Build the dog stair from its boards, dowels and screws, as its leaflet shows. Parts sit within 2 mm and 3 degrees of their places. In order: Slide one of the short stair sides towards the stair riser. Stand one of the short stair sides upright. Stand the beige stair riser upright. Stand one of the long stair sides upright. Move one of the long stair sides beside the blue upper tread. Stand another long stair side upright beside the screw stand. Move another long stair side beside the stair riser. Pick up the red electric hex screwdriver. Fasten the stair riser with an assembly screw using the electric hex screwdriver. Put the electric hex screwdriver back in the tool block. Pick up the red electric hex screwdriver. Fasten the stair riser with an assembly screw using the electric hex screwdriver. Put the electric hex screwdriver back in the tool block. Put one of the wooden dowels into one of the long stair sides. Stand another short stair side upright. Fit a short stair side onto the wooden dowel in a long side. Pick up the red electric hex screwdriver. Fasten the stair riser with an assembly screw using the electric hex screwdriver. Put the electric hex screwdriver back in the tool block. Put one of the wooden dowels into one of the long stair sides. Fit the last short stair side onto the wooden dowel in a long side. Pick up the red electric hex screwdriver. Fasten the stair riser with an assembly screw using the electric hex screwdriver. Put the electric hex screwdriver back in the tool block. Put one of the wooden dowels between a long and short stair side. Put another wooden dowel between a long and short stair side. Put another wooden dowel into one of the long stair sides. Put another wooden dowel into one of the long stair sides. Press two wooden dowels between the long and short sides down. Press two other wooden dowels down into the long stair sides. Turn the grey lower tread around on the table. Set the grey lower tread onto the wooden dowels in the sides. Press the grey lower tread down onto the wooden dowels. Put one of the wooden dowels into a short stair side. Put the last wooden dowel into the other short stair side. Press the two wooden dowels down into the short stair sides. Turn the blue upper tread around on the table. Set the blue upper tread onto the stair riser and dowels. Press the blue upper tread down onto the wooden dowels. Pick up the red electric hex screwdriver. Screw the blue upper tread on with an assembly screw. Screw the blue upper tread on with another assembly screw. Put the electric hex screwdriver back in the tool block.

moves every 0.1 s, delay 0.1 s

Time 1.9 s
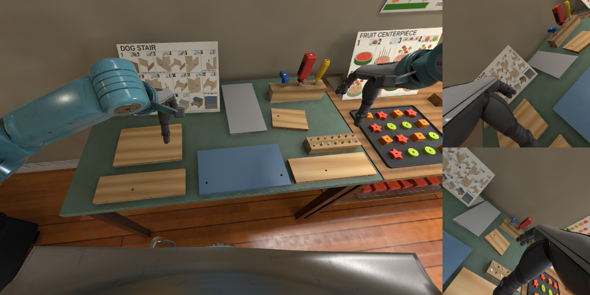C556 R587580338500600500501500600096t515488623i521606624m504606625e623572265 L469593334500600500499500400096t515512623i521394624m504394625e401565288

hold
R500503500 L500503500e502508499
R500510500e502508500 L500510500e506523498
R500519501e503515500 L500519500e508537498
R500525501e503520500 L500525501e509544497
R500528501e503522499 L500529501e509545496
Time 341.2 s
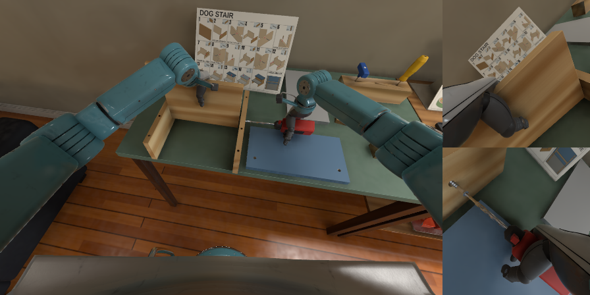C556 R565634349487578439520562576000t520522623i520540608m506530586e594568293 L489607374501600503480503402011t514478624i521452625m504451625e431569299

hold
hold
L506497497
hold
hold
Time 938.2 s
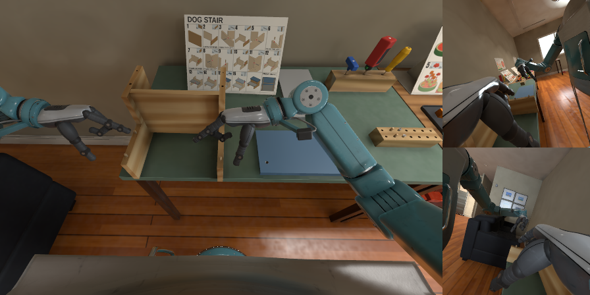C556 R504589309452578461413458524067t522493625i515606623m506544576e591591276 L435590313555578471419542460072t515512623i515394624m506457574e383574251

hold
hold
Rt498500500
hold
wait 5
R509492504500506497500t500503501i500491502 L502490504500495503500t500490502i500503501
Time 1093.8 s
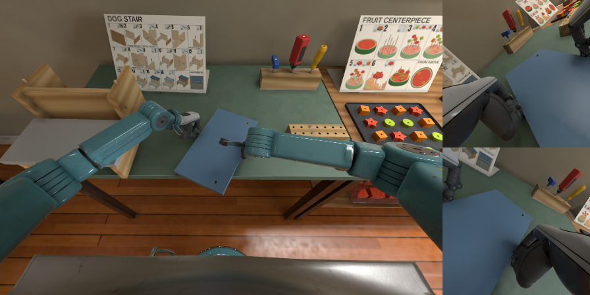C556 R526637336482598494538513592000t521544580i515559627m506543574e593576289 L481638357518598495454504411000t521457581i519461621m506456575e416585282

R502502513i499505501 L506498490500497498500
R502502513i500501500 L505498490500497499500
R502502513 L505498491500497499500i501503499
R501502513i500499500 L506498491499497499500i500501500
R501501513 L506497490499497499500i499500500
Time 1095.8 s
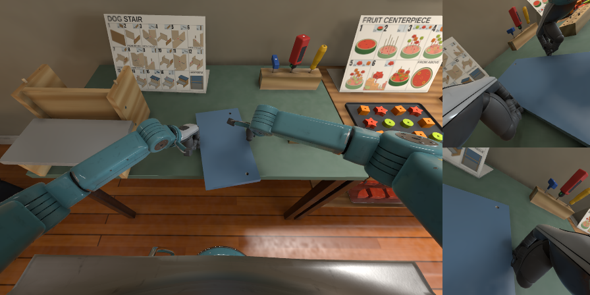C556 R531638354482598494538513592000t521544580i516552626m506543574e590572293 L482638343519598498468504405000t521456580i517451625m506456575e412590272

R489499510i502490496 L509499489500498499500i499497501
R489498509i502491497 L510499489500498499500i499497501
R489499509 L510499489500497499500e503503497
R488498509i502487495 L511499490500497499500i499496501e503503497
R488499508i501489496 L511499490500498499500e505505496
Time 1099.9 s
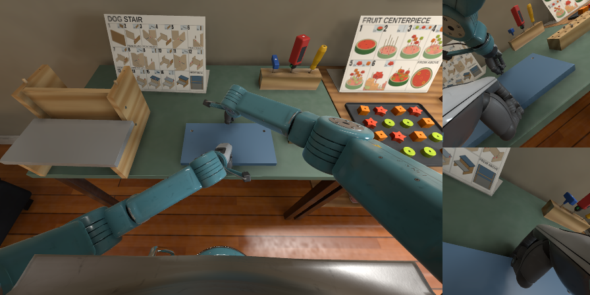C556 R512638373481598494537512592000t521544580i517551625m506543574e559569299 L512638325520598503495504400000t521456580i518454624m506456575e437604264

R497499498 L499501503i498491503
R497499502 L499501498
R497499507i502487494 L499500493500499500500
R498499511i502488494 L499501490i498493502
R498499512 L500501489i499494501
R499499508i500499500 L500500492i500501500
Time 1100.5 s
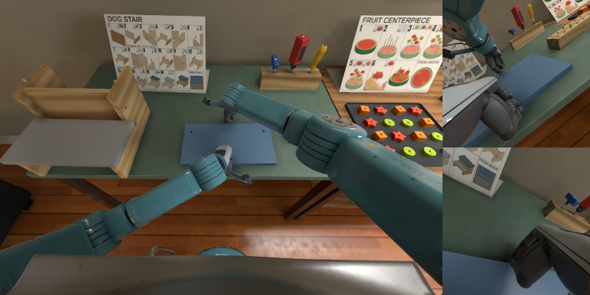C556 R512638376481598494537513592000t521544580i519537620m506543574e554568299 L512638322520598504496504400000t521456580i516447626m506456575e436604262

Ri498508505 Li500503499
Ri498510505 Li501507498
Ri499508503 Li501504499
Ri499505502 Li501503499
R500495500 L500495500i500501500
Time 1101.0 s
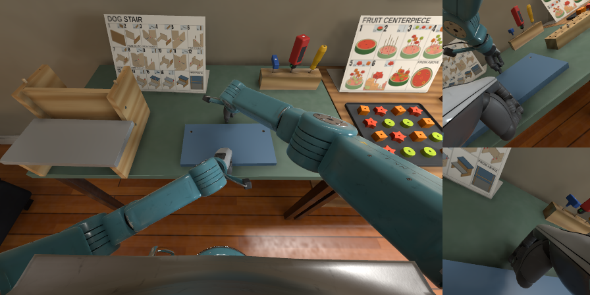C556 R511638378481598494537513592000t521544580i518546624m506543574e550566299 L512638320520598503496504400000t521456580i517452625m506456575e436605261

R501485500i500502501 L500485500
R505475500i500501500 L496476500
R511470500e531489509 L490470500
R514470500 L486471501
R514475500i500499500 L486475501
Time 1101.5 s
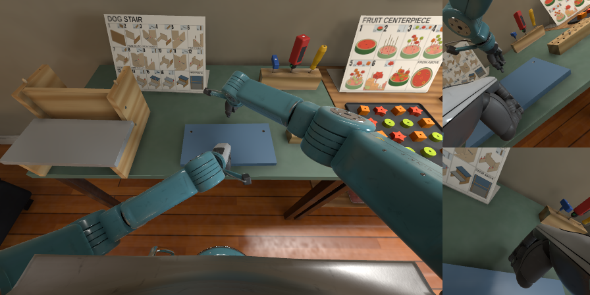C556 R513629378481598494537513592000t521544580i518547624m506543574e559564301 L510629320520598504496504400000t521456580i517452624m506456575e435604263

R510483500 L490483500
R505492500i500499500 L495492500
Ri500501500 Le497497504
hold
hold
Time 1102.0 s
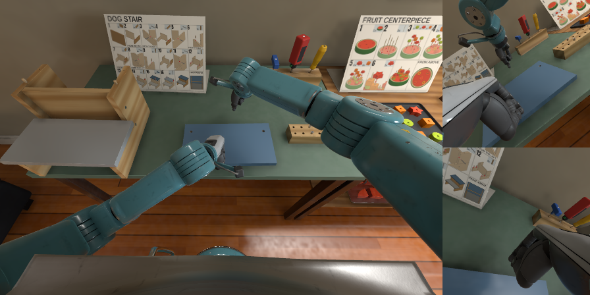C556 R518621378481598494537513592000t521544580i518546624m506543574e566561303 L505621320520598503496504400000t521456580i517452624m506456575e433603265

Ri500502501
Ri500502501
Lt500499502i499497501
Ri499501500 Lt499502518i498483504
Lt497519538i497462504
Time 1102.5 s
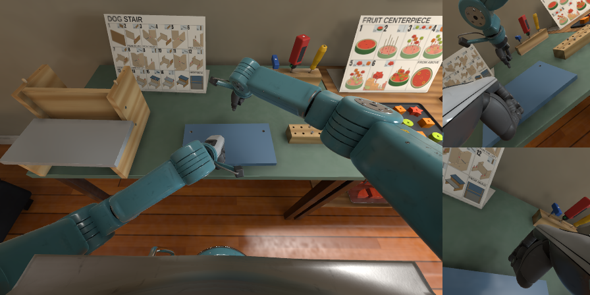C556 R518622378481598494537513592000t521544580i518547624m506543574e566561303 L505622320520598503496504400000t521456585i516447626m506456575e433602265

Lt496542540i499451499
Lt495552524i500459495
Ri500502501 Lt498538507i501477495
Lt499519499
Lt500507498
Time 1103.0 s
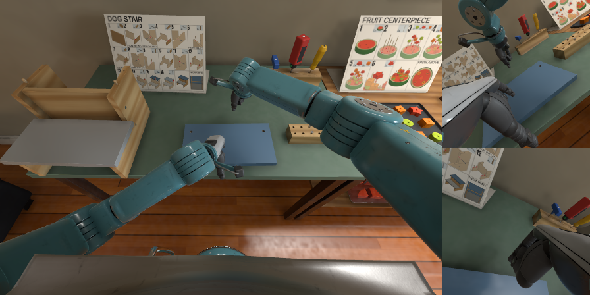C556 R518622378481598494537513592000t521544580i518546624m506543574e566561303 L506622320520598503496504400067t516508624i515396624m506456575e433602265

hold
Ri499502500
Rt499500510i498511503
Rt498490531i497530504
Rt496465543i497546502
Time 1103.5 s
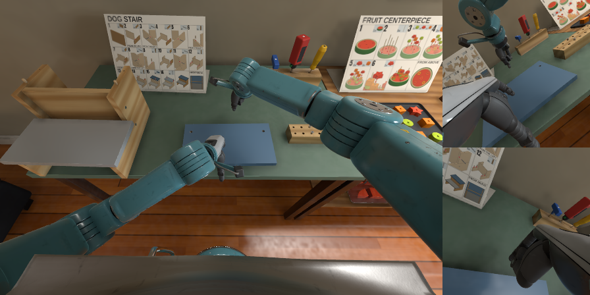C556 R518622378481598494537513592000t521544586i516552626m506543574e566561303 L506622320520598503496504400072t516512623i515395624m506456575e433602265

Rt495447531i499547497
Rt497458514i501533495
Rt498475500i501517496
Rt499490498
hold
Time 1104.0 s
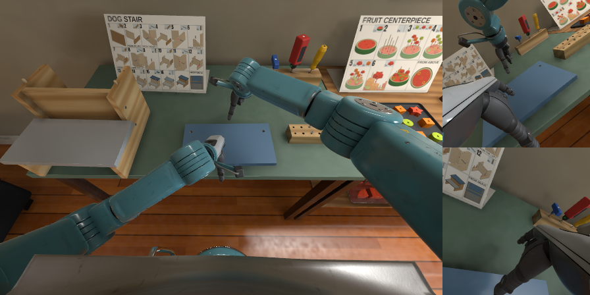C556 R518622378481598494537513592069t515490624i515604624m506543574e566561303 L506622320520598503496504400072t515512623i515395624m506456575e433602265

hold
R510501491501497502500t500502501i500498501 L489501505500500499500t500495502i500507502
R522502481503494504500t500508501i500492501 L478502511499499497500t500489502i500514502
R533504473504492506500t500512501i500489501 L468503515499499495500t500486501i500517501
R537505468504490507500t500513501i500488501 L463504518499499493500t500490500i500512500
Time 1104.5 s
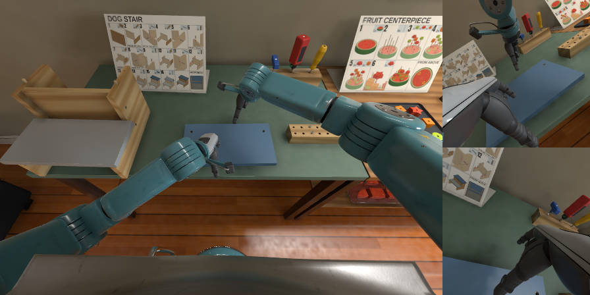C556 R523622373478597496531511594064t515492624i515599625m506543574e575563301 L500622323522597503497504400058t515504625i515405626m506456575e429602265

R541505465504489508500i499487500 L458505521499499492500t500491499i500504499
R542505463505489508500i500494500e566502463 L456505521499499492500t500496500i500504500
R543505462505489508500t500502498i500496500 L456505521499499493500t500495500
R541505463504488508500t500500499 L458505520498499493500t500496500i500505500m500500499
R538504467504489508500t500501500i500493500m500500499 L462504519499499494500t500488500i500512500m500500497
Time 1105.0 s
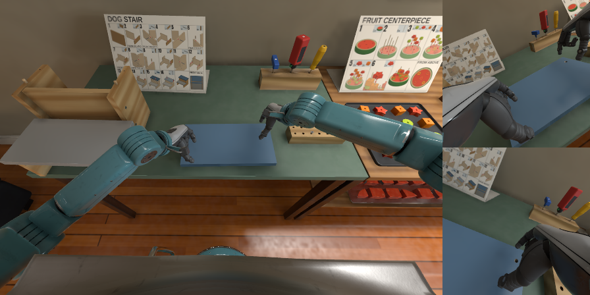C556 R544625355466594499512505599045t515505625i515586625m506543574e609566285 L478625333535594501499502400042t516493625i516416625m506456575e410597260

R534503471504491507500t500501500i500498500m500501500 L466503517499499494500t500501500i499500500m500500499
R527503476503493505500t500504500m500500501 L473503513499499495500t500501500i500496500m500500501
R521503482502494504500m500500501 L479503510
R512502490t500499500i500500499 L488502506500500498500
Rt500504500i500495500m500500499 Li500499500
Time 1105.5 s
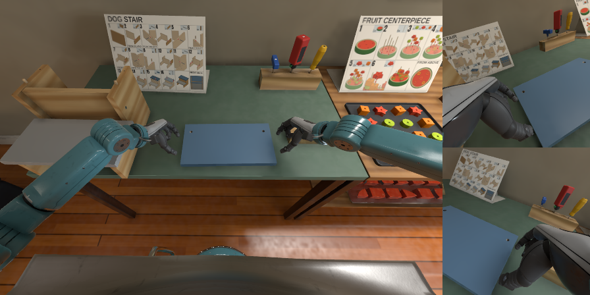C556 R558626342457590499497500600041t515508625i515584625m506544575e627562267 L464626341543590500500500400039t515490625i515416625m506456574e400591257

Rt500501500i500501500
Rt500502500
Ri500503500
R500506501 L501506499
R499517501500499500500 L502517499500499501500
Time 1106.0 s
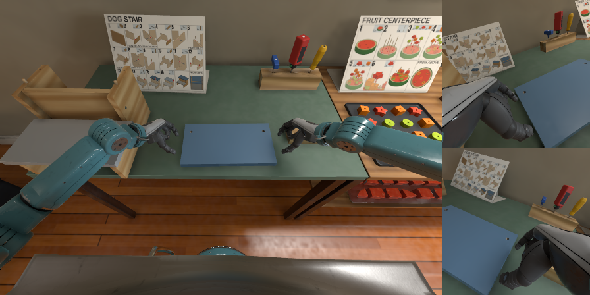C556 R558626342457590499497500600040t515509625i515584625m506544574e627562267 L464626341544590500500500400039t516490625i515416625m506456574e400590257

R497526500 L503526499
R497527500m500500501 L503527499e505506497
R496521500 L503521500
R495513500 L505513500
R493507500 L508507500
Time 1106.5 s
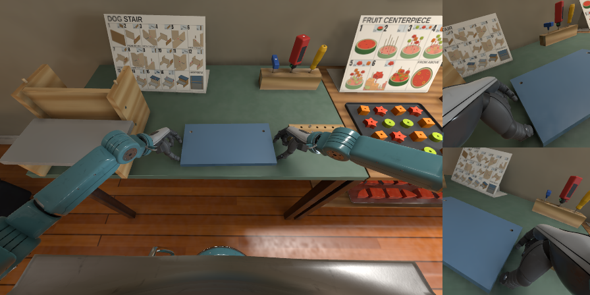C556 R557637342457590498496500600040t515509625i515584625m506544575e624567268 L465637340543590501501500400039t516490625i515416625m506456574e402593256

R493503500 L508503500
R492501500e497501504 L509501500
R489501500500500501500 L512501499t501500500
R488502500 L512502499
R489502499t504501500 L511502499t504500500i503499501
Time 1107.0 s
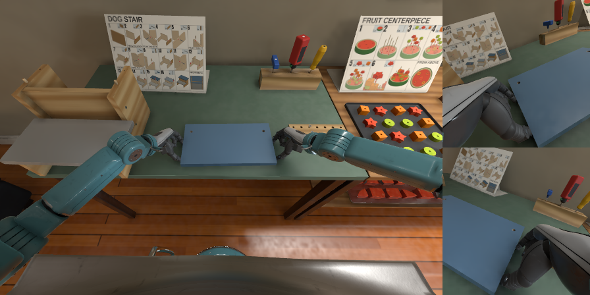C556 R555638343458591499498500600040t512508624i513583625m506544575e623568269 L467638341541591501502500400040t512491624i513416625m506456574e405595257

Rt505502500 Lt505499500i504499501
Ri503502501
Rt507502500i504502501 Lt507499501i505499501
R489502499 L511502499
R488502499t508503501i505502501 L513502499t508499501i506499501
R486502499 L514502499t509499500
R485502499t509503501 L515502499i507499500
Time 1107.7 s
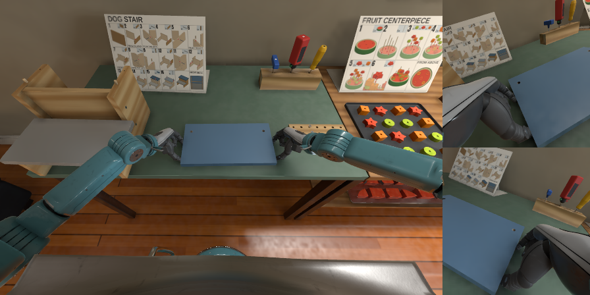C556 R555638343458591499498500600040t512508624i513584625m506544575e622569269 L467638341541591501502500400040t511491624i513417625m506456574e405595257

Ri506502500 L516502499t510498500
R484502499t510503500 Lt511498501i508499501
Rt511503500i507502500 Lt512498501
R484500499t512503501 L516500498t513498501i509499501
R484498499i508501501 L516498498
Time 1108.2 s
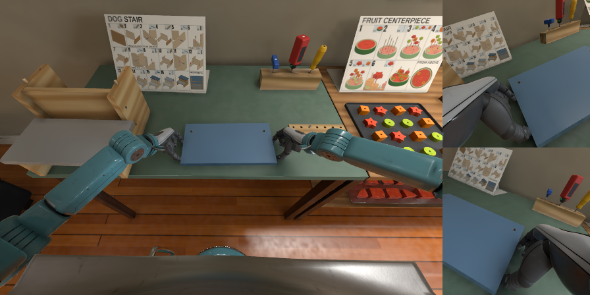C556 R555638343459591499499501600040t512509624i513585625m506544575e622569269 L467638341540592501503500400040t511491624i513415625m506456574e406595257

R483494499t513503501 L516494498t514499500i509500501
R483491499t514502500i508500501 L516491498t515500500
R482490499 L516490498i509502501
R482492499t515501500i509498501 Lt516502500i509503501
Rt516500500 L515496498i509504501
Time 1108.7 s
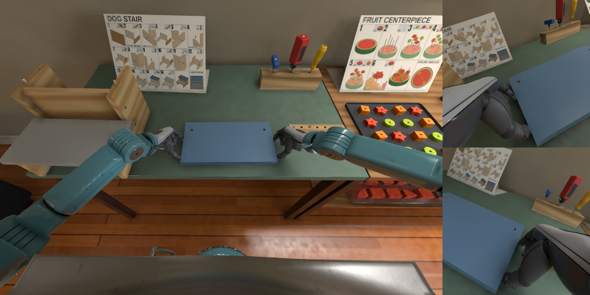C556 R555637342460592499499501600039t512511624i513587625m506544575e623568269 L467636341540592501503500400039t512488624i514413625m506456574e405595257

Ri509497501 Lt516503500
Rt517500500 Lt516502500i508504501
Rt517500500i509496502 Lt516502500i508504501
Lt516502500i508504501
R481490498t516500500i508496501 L517491497
R481484498t508502500i504498500m500500499 L517484498
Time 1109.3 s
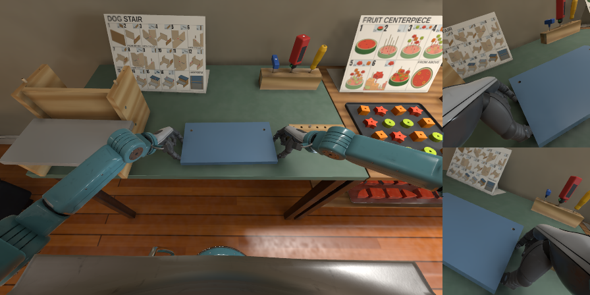C556 R556636342460592499500501600039t513510624i515585626m506544575e623568268 L467636341539592501503499400040t514491624i515416626m506456574e405595257

R480477498t504508500i501494500m500500497 L517477498
R481473498t503513499i501489499 L517474498t512501500i506502500
R482474498t506513499i504487499m500500497 L516476497t504496500i502504500m500500499
R482479498m500500497 L515480497t502491500i501508500m500500497
R482487497t507504501i504489500m500500497 L514486498t502489500
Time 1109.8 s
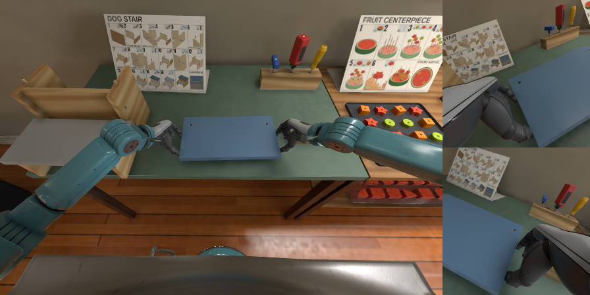C556 R555627342460592499500501600031t509518623i512584625m506544571e625564268 L468627341540592501503500400040t512492624i513417625m506456574e404593259

Rt506498501i503493500m500500497 Lt504493500i503507500m500500497
Rt506496501i503495500m500500497 Lt505496500i503505500m500500497
Rt505495501i503497501m500500497 Lt505499500i503504500m500500497
Rt505495501i503498501 Lt506500500i503504500m500500497
R484492498t505494501i503499501m500500501 L514493497t506501500i503503500m500500499
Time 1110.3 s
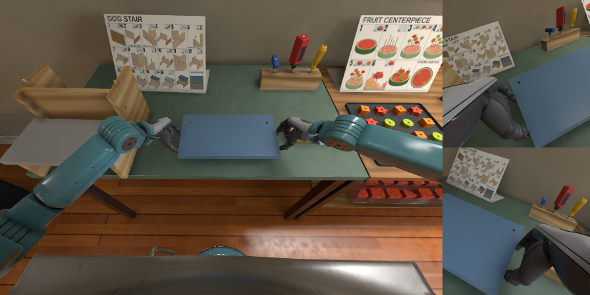C556 R555625342459591500501501600031t510517624i513582625m506544566e625564268 L468625341540592501504500400036t509487624i512415625m506456569e404593259

R484483498501496504500i503499500m500500503 L514484497501503496500t506502501m500500501
R483471498501497504500i503500500m500500504 L514473498m500500502
R483462497t505495500 L514464498i503503501m500500502
R484456497m500500502 L514457498m500500502
R484453497m500500502e503481506 L514454497
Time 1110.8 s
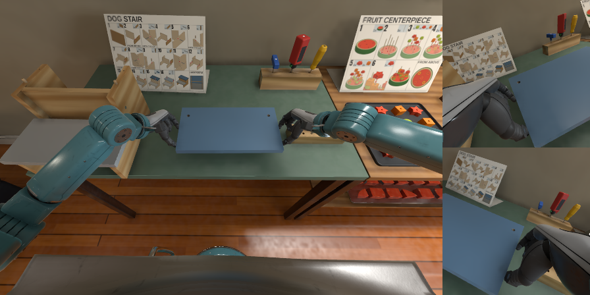C556 R555612343459591500502501600033t509516624i512584625m506544570e627559268 L468612341540591502505500400036t508487624i512414625m506456570e403590263

R484452497t506495501 L513454497m500500502
R484452497 L513454497500504496500t507503500i503503500
R484452497 L513453497
R484453497500495503500m500500501 L514453497
R485454497 L514454497
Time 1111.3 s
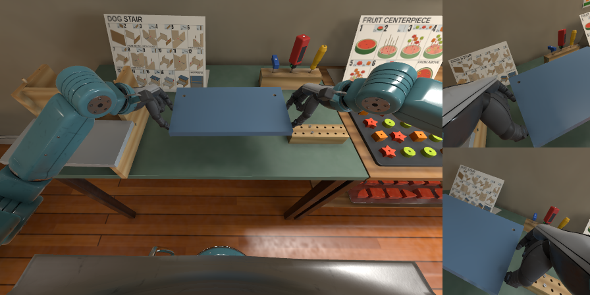C556 R555592343459591500503501600034t508515624i512584625m506544572e629551269 L468592341541591502506500400037t508487623i512414625m506456572e402585271

R485456497 L513457497
R484460497 L513461496
R484467496 L513469496t507503501
R485477496e497492506 L513478497
R485488496e497495505 L514488497
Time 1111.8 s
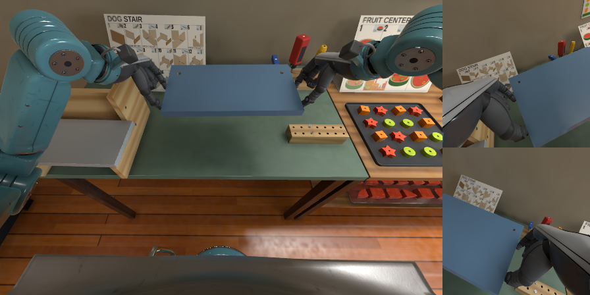C556 R555573343459591500503502600034t508515624i512585625m506544572e629543272 L468573341541591502506499400037t508487623i512414625m506456572e404576281

Re498498504
hold
hold
hold
B501503500
B502510499
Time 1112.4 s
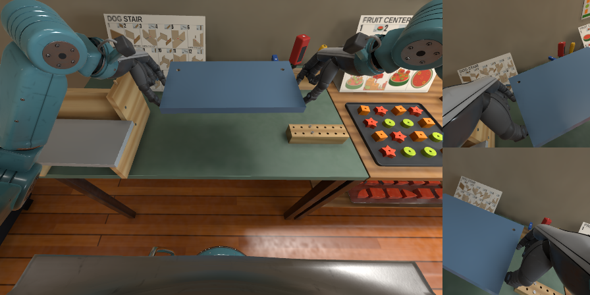C556 R555572343459591500503502600034t508515624i512585625m506544572e629542272 L468572341541591502507499400036t507486623i512413625m506456572e404575282

B503518499
R482497497 B504526499
B505534499
B506541498
B507547497
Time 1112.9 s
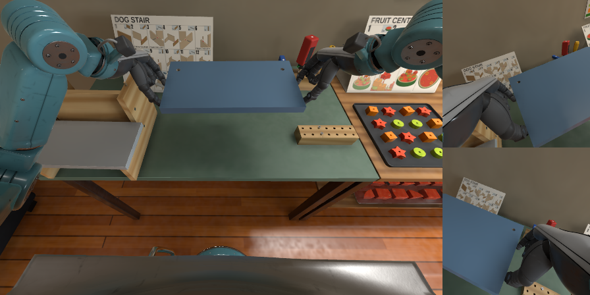C556 R555572343459591500503502600034t508515624i512585625m506544572e629542272 L468572341541591502507499400036t508486623i512413625m506456572e404575282

B509552497
B510557497
B510562497
B510565497
B511567496
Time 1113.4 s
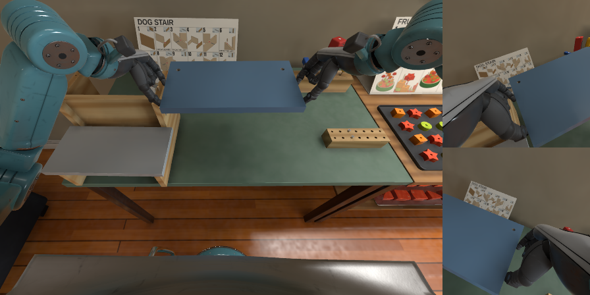C556 R555572343459591500503502600034t508515624i512585625m506544572e625542272 L468572341541591502507499400036t508486623i512413625m506456572e401575283

B511569496
B511569496
B511569497
B511568497
B511565497
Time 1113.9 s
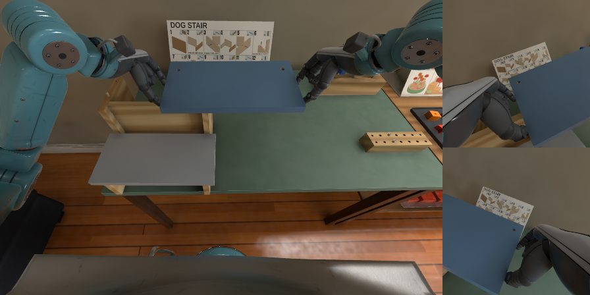C556 R555572343459591500503502600034t508515624i512585625m506544572e629542272 L468572341541591502507499400036t508486623i512413625m506456572e404575282

B510562497
B509558497
B509553497
B508547497
B507541498
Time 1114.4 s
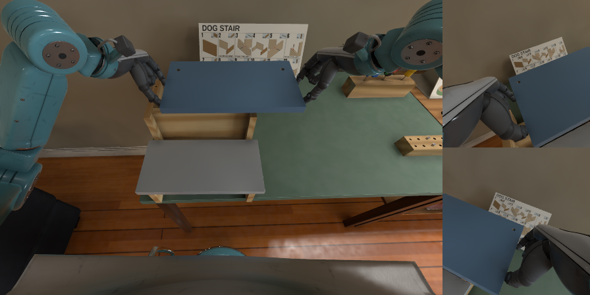C556 R555572343459591500503502600034t508515624i512585625m506544572e627542272 L468572341541591502507499400036t508486623i512413625m506456572e402575283

B505535498
L514498496 B504527498
B503519499
B502511500
hold
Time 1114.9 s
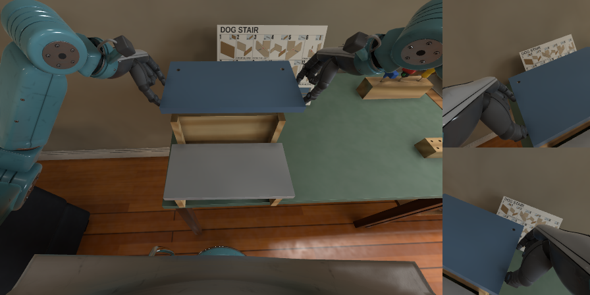C556 R555572343459591500503502600034t508515624i512585625m506544572e630542272 L468572341541591502507499400036t508486623i512413625m506456572e405575282

hold
R485503495500495503500 L514503495499505497500
R483508494498495503500 L512509494498504497500
R482512495 L511514495
R484512496 L512513496500505497500
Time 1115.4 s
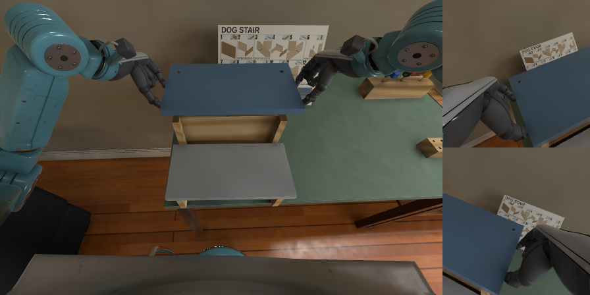C556 R554574342459591498503503600034t508515624i512585625m506544572e629543272 L468574340541591500507497400037t507486623i512413625m506456572e404576281

R485508496 L514508497
hold
hold
hold
R484499496 L513499495
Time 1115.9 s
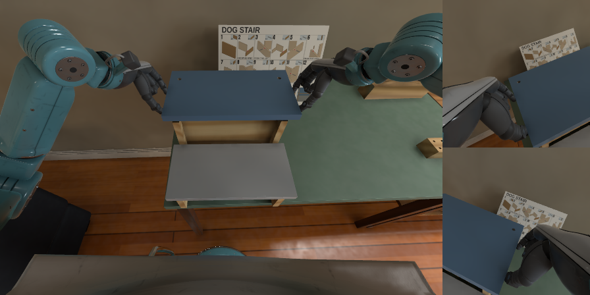C556 R554578342460591497503504600034t508515624i512585625m506544572e629544272 L468578340541591500507496400037t507486623i512413625m506456572e404578279

R483500495502495503500 L512500495
L512500495
L512499496501505497500
L513499496
hold
L513499497501505497500
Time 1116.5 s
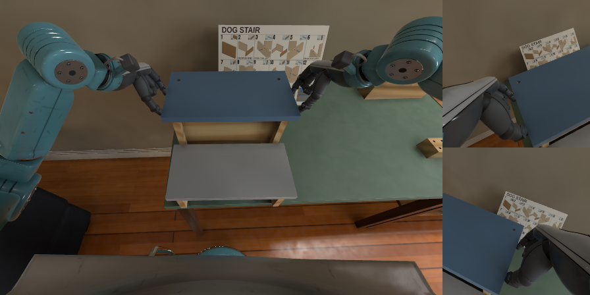C556 R554579342460592498503504600034t507515624i512585625m506544572e629545272 L467579340541591500507497400037t507486623i512413625m506456572e403578278

R485498496 L513499497
R485500496 L514501497501504497500
R485502496 L514503496
R485502496 L513503496
R484502496 L513503497
R484502496 L513503497
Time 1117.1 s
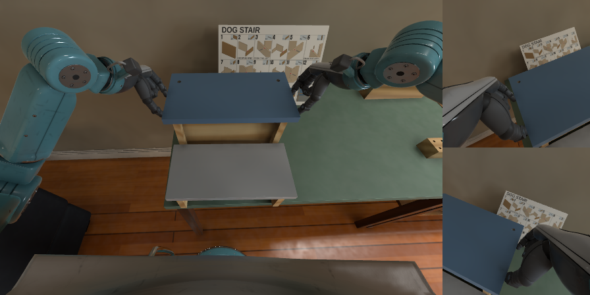C556 R554580342460592498503503600034t507515624i512585625m506544572e629545271 L467580340541591501508497400037t507486623i512413625m506456572e403579278

R485502497 L513503497
R485502497
L513502497
hold
hold
R492500497t508495501i503499501 L506502497i503503501
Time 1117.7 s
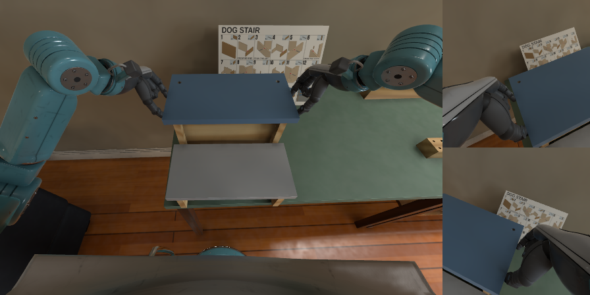C556 R554581342460591499503503600035t508515624i512585625m506544572e629546272 L467581340541591501508498400037t507487623i512413624m506456572e403580277

R499500497t508493501i503501501m500500501 L499502497t508506501i503501501m500500501
R506501497t507491501i503503501m500500502 L492502497t508508501i503498501m500500502
R511500498t505491500i502504500 L488501498t506508501
R509500499t503493500i501503500 L490500499t504506500i501498500
Rt501497500 Lt501503500i500499500
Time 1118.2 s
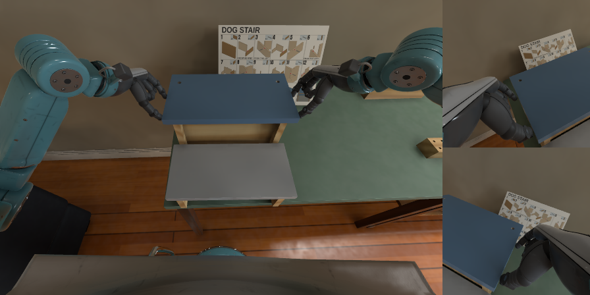C556 R556581341457590497499503600044t514507625i515588626m506544574e631546268 L464582339543590500504498400044t514493625i515412626m506456574e400579274

L499500500t500501500
hold
hold
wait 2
L499500500
hold
